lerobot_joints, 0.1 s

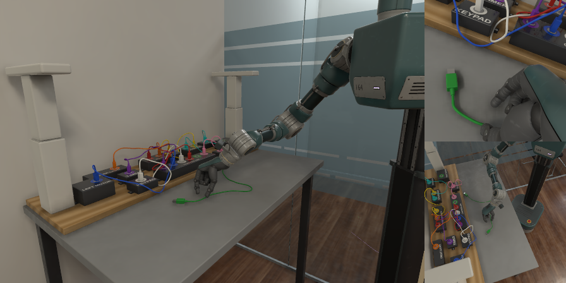R joints 26 34 -52 98 1 -70 102, 566 -123 19, 25 28 -93, 76 -65 1, 14, tips 15 26 124, 15 67 125, 6 44 74, -10 41 63, -22 40 58. Torso joints 752. Base. Camera 557 719 402, -3 -97 -23, -100 3 -1
{"j1.pos": 25.6, "j2.pos": 33.7, "j3.pos": -51.7, "j4.pos": 98.2, "j5.pos": 1.3, "j6.pos": -69.9, "j7.pos": 102.0, "grip.pos": 15, "thumb_x.pos": 15.0, "thumb_y.pos": 26.2, "thumb_z.pos": 124.1, "index_x.pos": 15.3, "index_y.pos": 67.5, "index_z.pos": 125.5, "middle_x.pos": 6.4, "middle_y.pos": 43.6, "middle_z.pos": 73.7, "ring_x.pos": -9.9, "ring_y.pos": 41.1, "ring_z.pos": 63.4, "little_x.pos": -21.8, "little_y.pos": 39.8, "little_z.pos": 58.0, "t1.pos": 752.4, "forward.pos": 0.0, "left.pos": 0.0, "turn_left.pos": 0.0}

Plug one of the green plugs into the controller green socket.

{"j1.pos": 25.7, "j2.pos": 33.8, "j3.pos": -51.6, "j4.pos": 98.4, "j5.pos": 1.5, "j6.pos": -70.2, "j7.pos": 101.8, "grip.pos": 16, "thumb_x.pos": 15.0, "thumb_y.pos": 26.4, "thumb_z.pos": 124.5, "index_x.pos": 15.5, "index_y.pos": 68.0, "index_z.pos": 125.5, "middle_x.pos": 6.4, "middle_y.pos": 43.3, "middle_z.pos": 73.8, "ring_x.pos": -9.9, "ring_y.pos": 41.1, "ring_z.pos": 65.1, "little_x.pos": -21.5, "little_y.pos": 39.8, "little_z.pos": 58.2, "t1.pos": 752.4, "forward.pos": 0.0, "left.pos": 0.1, "turn_left.pos": 0.0}
